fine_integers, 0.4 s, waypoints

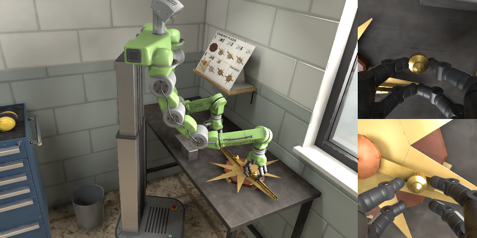R 572 -208 876, 0 0 -100, 82 -57 0, 32, tips 18 -24 146, 18 24 147, -18 23 146, -18 -23 146. L 360 26 926, 0 0 -100, -57 82 0, 18, tips 18 18 146, 18 -16 146, -18 -5 142, -18 6 142. Base. Camera 240 -1457 1864, -5 88 -48, 100 8 5
57235,-20805,87645,-27780,-14597,3,3166,1802,-2408,14644,1842,2358,14685,-1842,2290,14625,-1842,-2294,14648,36000,2646,92590,9451,-29899,44,1803,1847,1780,14638,1842,-1623,14597,-1842,-544,14187,-1842,576,14171,0,0,0

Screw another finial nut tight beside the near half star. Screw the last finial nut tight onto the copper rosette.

58788,-21099,87660,-18675,-25199,38,3170,1802,-2389,14641,1842,2343,14691,-1842,2333,14636,-1842,-2334,14659,36014,2648,92605,9449,-29895,36,315,1847,13,13928,1842,863,13412,-1842,577,13600,-1842,-456,13640,-1,-7,-2
